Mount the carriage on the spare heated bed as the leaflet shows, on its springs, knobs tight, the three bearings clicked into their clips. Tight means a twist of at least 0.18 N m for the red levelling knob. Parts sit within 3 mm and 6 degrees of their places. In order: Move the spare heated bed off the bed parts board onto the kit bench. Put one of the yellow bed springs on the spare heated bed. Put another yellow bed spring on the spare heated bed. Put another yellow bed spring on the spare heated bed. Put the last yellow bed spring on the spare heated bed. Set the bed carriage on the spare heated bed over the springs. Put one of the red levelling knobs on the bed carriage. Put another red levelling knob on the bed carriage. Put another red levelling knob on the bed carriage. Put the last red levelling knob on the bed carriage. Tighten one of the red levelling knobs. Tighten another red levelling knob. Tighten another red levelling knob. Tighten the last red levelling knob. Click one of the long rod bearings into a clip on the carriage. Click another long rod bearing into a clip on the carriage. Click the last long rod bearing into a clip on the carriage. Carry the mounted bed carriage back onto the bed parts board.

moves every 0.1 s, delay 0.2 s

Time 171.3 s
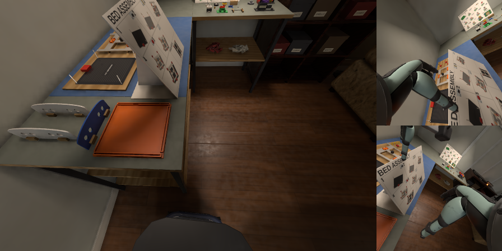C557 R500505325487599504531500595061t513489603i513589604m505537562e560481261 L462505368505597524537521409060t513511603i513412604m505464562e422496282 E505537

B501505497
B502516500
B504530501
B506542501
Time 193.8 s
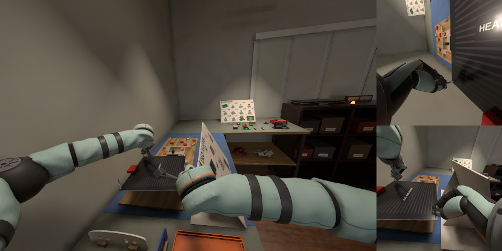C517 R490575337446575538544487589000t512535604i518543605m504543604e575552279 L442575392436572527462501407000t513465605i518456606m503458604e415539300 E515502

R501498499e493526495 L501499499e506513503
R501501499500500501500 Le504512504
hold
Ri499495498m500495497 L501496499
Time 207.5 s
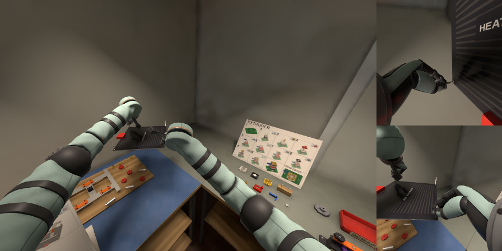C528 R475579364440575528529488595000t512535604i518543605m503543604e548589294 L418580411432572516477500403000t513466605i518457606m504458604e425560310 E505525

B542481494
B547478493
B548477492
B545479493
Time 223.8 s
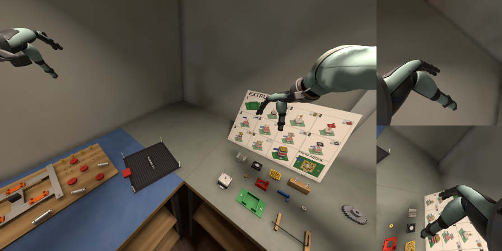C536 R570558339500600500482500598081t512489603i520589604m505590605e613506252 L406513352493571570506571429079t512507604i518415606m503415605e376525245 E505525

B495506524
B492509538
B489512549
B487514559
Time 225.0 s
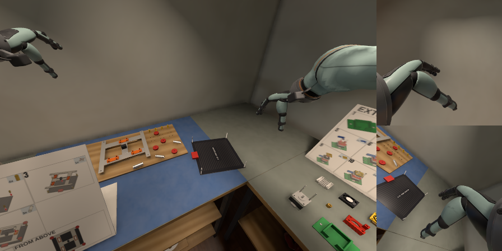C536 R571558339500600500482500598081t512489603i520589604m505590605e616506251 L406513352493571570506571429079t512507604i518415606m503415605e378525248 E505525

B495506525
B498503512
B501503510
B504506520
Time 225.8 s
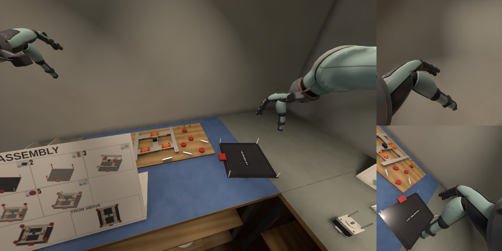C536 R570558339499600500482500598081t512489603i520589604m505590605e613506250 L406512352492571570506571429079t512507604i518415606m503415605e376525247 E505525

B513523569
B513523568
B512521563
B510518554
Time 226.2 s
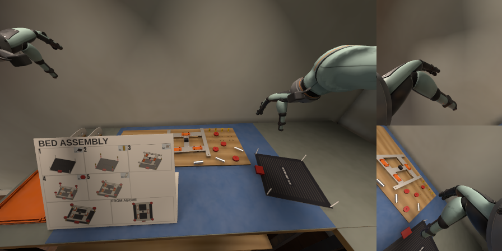C536 R570558339500600500482500598081t512489603i520589604m505590605e616506248 L406513352493571570506571429079t512507604i518415606m503415605e378525247 E505525

B508514543
B505509528
B502504513
hold
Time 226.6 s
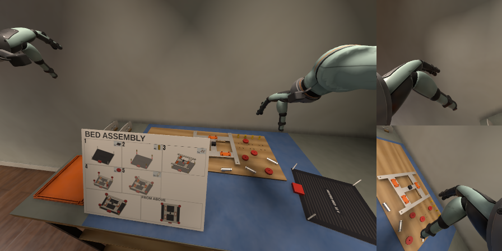C536 R571558338500600500482500598081t512489603i520589604m505590605e615506250 L407513352493571570506570429079t512507604i518415606m503415605e377525245 E505525

hold
hold
hold
hold
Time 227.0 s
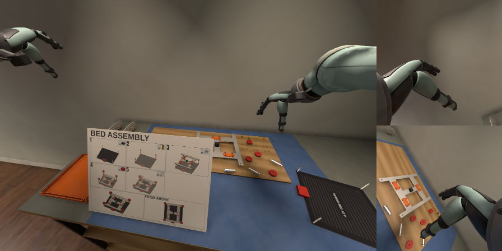C536 R571558339500600500482500598081t512489603i520589604m505590605e613506253 L407512352493571570506571429079t512507604i518415606m503415605e375525245 E505525

hold
hold
hold
R501501499e501505504 L501500499
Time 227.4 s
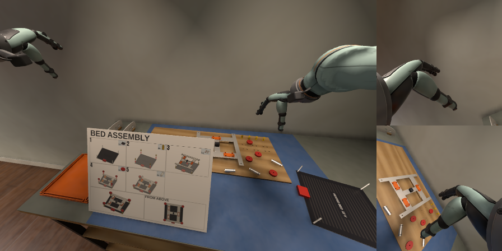C536 R570558339500600500482500598081t512489603i520589604m505590605e614506252 L406513352493571570506570429079t512507604i518415606m503415605e376525245 E505525

R500508500e507519507 L501507501e500509505
R500516501499500500500e511534510 L501516502499500500500e500519507
R501523502e513543511 L500523503e499527507
R501527501e513545511 L501526502e499529505
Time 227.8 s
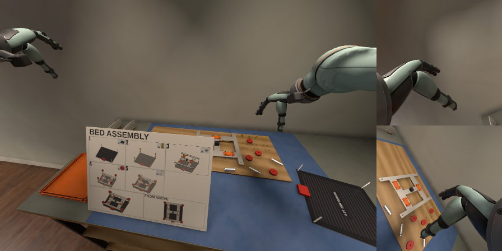C537 R570559338500600500482500598081t512489603i520589604m505590605e615507253 L406513352493571570506570429079t512507604i518415606m503415605e375524244 E505525

R501524499e511541509 L501524500e499528504
R501520498e509537508 L500520497500500500500e499526504
R500517498e507533509 L500517497e500524505
R500516498e505531508 L500516498e501522505
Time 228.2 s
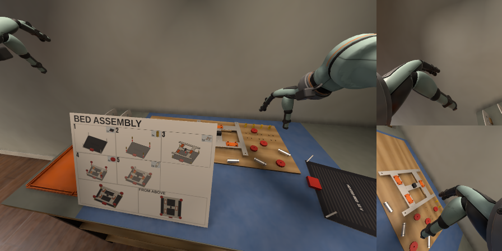C540 R570558331500600499482501598081t512489603i520589604m505590605e619513249 L406513345493572569506570429079t512507604i518415606m503415605e374524238 E505525

R500517499e505532509 L501516499e502520503
R500516499e506534509 L501516498e503517500
R500514498e506535509 L501513497501500500500e503516498
R501509496e505533509 L500507495e504516499
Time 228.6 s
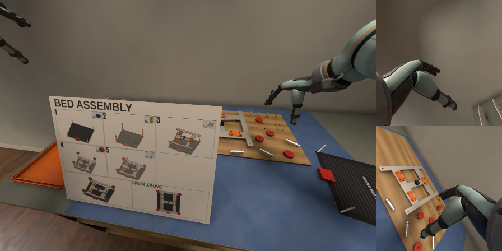C543 R569555325500600499482501598081t512489603i520589604m505590605e622515245 L405509338493572569506569428079t512507604i518415606m503415605e374522233 E505525

R500501495501500500500e503526508 L500500494e504511499
L500496495501500500500e503502499
Le500498500
hold
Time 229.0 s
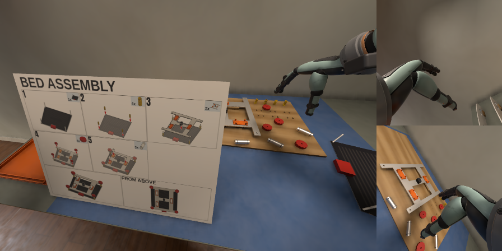C546 R568546317500600500482500598081t512489603i520589604m505590605e624518242 L404501330492571570506570429079t512507604i518415606m503415605e375517224 E505525

R500500499
hold
E489499
E464496
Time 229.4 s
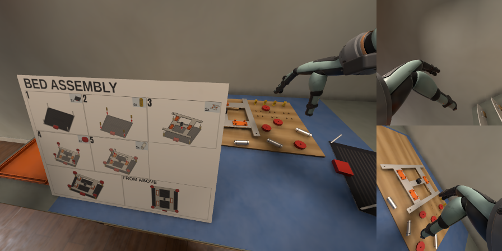C546 R568547318500600500482500598081t512489603i520589604m505590605e624519243 L404502331493571570506571429079t512507604i518415606m503415605e375517224 E505525

E430493
E399489
E379487
E376487
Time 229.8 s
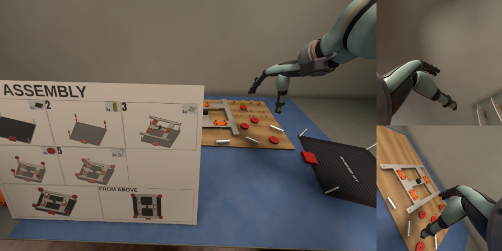C545 R552547327500600500465500594081t512489603i520589604m505590605e619519263 L388502312481571568518570432079t512507604i518415606m503415605e377518202 E494524

E389488
L501499499 E416491
R501499499
hold
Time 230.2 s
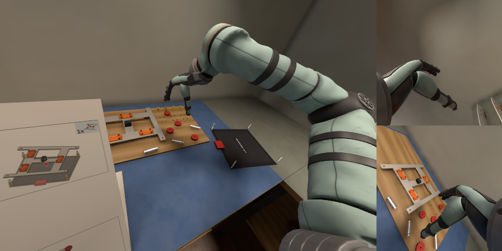C537 R498549338500600500425500566081t512489603i520589604m505590605e588521313 L361504247451571550549570448079t512507604i518415606m503415605e404520144 E465521

hold
hold
hold
hold
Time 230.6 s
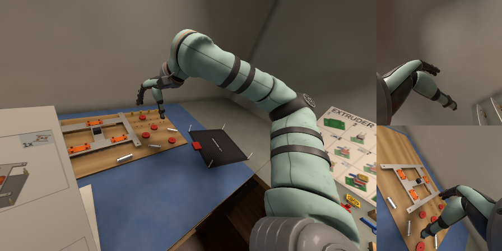C535 R485550336500600500418500557081t512489603i520589604m505590605e578522322 L360505230445571544554570454079t512507604i518415606m503415605e414520133 E458520

hold
R501502505t500509502i500496501m500496500
R500506514t500515502i500491501m500490500
R499511526t500516501i500488500m500489499
R498516538t500512500m500489500
R497520546t500510500i500492499m500488500
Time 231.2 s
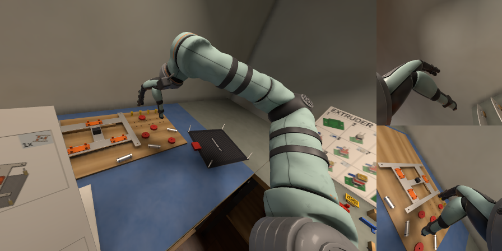C535 R485552339500600500418500557077t512496604i520584606m505586605e578523323 L360505230445571544554570454079t512507604i518415606m503415605e414520134 E458520

R497523551500501500500t500512500i500489500m500488500
R497524553t500514500i500487500m500488500
R497524553i500488500m500488500
R497524552t500504500m500490500
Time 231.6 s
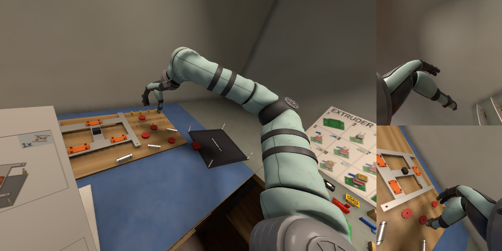C535 R483560359500600499418501557048t512511605i520571605m505571605e573528326 L360505230445571544554570454079t512507604i518415606m503415605e414520133 E458520

R497523551t500503500i500495500m500495500
R497522548502501500500t501500500i500499500m500499500
R497519543t501506498i500497499m500498499
R498513530t500501500i500499500m500499500
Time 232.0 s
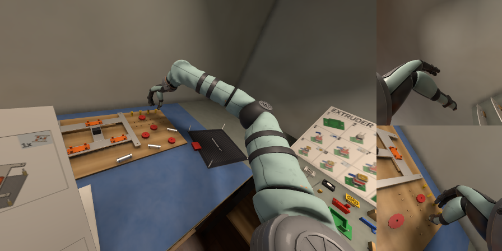C535 R482571382500600498418501558027t512520605i520560605m505559605e563536330 L360505230445571544554570454079t512507604i518415606m503415605e414520133 E458520

R499507517t500504499i500498500m500497499
R500502507t500507499i500497500m500496499
R501499501t500499500i500501500m500500501
Ri500500501m500501501
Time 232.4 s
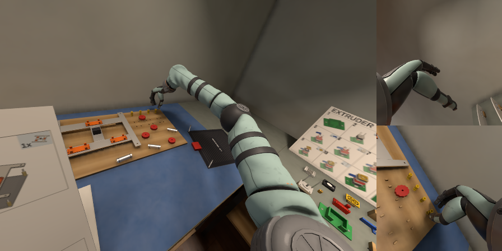C535 R481578396501600499419501558022t513523604i520558605m505558605e551541331 L360505230445571544554570454079t512507604i518415606m503415605e414520133 E458520

Ri500501500
hold
hold
R500498499
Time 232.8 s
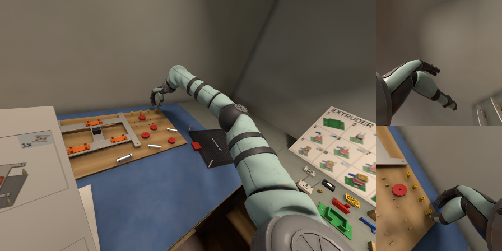C535 R481578397501600500419501558022t513523604i520557605m505557605e550541331 L360505230445571544554570454079t512507604i518415606m503415605e414520133 E458520

hold
R500498498
hold
hold
hold
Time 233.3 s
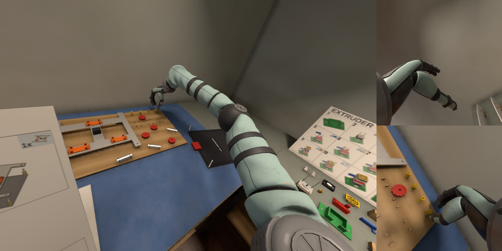C535 R480578397501600500419501558023t513522604i520557605m505557605e550541331 L360505230445571544554570454079t512507604i518415606m503415605e414520133 E458520

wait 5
R500505499
R500512500
R500514499
R501513499
